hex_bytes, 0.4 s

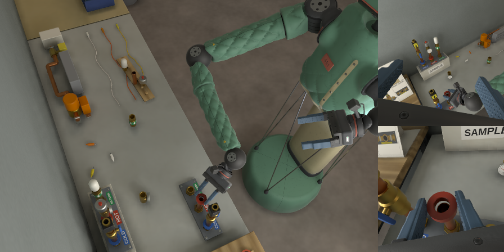R 139 1370 487, -60 54 -60, -71 0 71, 42. L 386 862 510, -92 38 2, 18 37 91, 110. Base. Camera 1523, 5 86 51, 100 -6 0

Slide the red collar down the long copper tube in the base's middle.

73A7FB879800800800B45800800800800800800000800800800
